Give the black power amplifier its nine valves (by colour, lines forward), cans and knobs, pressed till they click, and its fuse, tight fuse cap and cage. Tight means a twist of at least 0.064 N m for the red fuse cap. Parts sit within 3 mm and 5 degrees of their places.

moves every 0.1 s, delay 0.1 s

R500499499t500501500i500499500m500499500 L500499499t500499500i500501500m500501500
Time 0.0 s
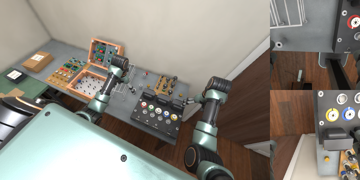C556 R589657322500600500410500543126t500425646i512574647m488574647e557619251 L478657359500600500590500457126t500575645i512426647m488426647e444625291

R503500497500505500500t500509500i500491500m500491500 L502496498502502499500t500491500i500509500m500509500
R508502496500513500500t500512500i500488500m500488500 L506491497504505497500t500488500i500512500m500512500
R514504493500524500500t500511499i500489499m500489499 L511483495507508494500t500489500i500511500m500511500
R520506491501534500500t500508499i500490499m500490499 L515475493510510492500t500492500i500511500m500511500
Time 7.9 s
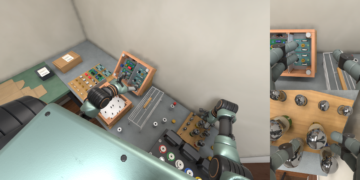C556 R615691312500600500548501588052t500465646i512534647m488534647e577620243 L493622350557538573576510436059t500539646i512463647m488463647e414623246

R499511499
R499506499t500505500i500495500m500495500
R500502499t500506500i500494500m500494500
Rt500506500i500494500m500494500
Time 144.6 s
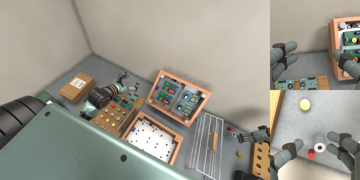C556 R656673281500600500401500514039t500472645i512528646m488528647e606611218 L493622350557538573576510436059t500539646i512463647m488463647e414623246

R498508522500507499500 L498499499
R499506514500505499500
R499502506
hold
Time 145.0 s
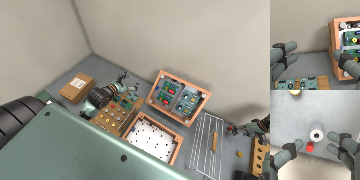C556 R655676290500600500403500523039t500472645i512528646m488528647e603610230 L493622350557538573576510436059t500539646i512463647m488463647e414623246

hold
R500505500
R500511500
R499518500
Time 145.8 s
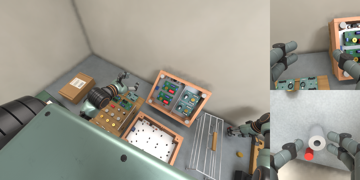C556 R656686290500600500403500523039t500472645i512528646m488528647e602610234 L493622350557538573576510436059t500539646i512463647m488463647e414623246

R499506500i500496500m500495500
R500502499t500504500i500496500m500495500
Rt500504500i500496500m500495500
Rt500504500i500496500m500495500
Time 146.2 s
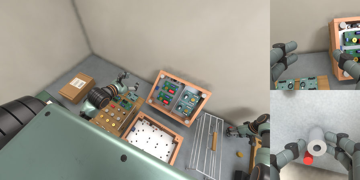C556 R656689290500600500403500523029t500477645i512523646m488521647e602609236 L493622350557538573576510436059t500539646i512463647m488463647e414623246

Rt500504500i500496500m500495500
Rt500504500i500496500m500495500
Rt500499500i500496500m500500499
Rt500507497i500495498m500493497
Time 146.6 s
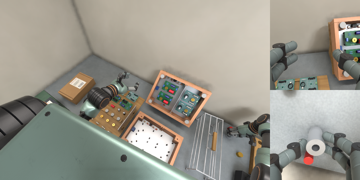C556 R656689290500600500403500523023t500479646i512520647m488518647e602609236 L493622350557538573576510436059t500539646i512463647m488463647e414623246

Rt500524489i500483493m500481492
Rt500537479i500473487m500472486
Rt500538476i500471485m500469484
Rt500537477m500468484
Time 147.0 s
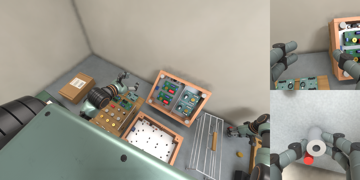C556 R656689290500600500403500523018t500482644i512518646m488517646e602609236 L493622350557538573576510436059t500539646i512463647m488463647e414623246

Rt500536478i500470485
R499497499t500535478
R499489499
R501479497
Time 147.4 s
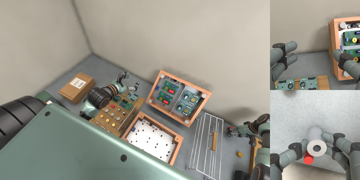C556 R656688290500600500403500523018t500483644i512518646m488517646e602609236 L493622350557538573576510436059t500539646i512463647m488463647e414623246

R505467493
R511456488501499500500
R518448481500498500500
R522444476500497500500
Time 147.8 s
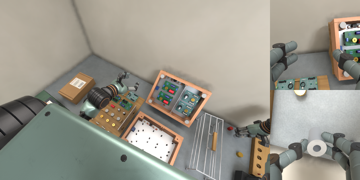C556 R659674287501600501403500523018t500483644i512518646m488517646e604609229 L493622350557538573576510436059t500539646i512463647m488463647e414623246

R523446474500497500500
R524449474500497500500
R521456476
R517464480500498501500
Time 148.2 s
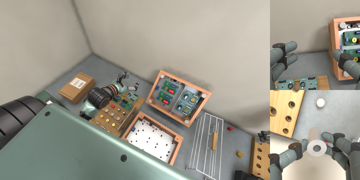C556 R669653277501600500402501519018t500483644i512518646m488517646e613602219 L493622350557538573576510436059t500539646i512463647m488463647e413623247

R512474485
R507483490499499500500
R502491495
hold
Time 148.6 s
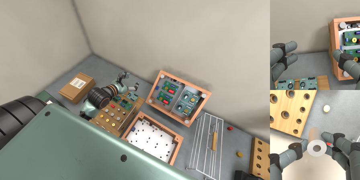C556 R674643272500600500401500517018t500483644i512518646m488517646e619596215 L493622350557538573576510436059t500539646i512463647m488463647e413623247

R499498499
hold
B499500500
B493501497
B481504493
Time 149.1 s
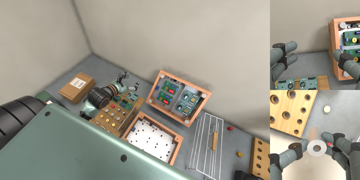C556 R674643271500600500401500517018t500483644i512518646m488517646e619596215 L493622350557538573576510436059t500539646i512463647m488463647e413623246

B467507488
B454510483
B445512479
B438514477
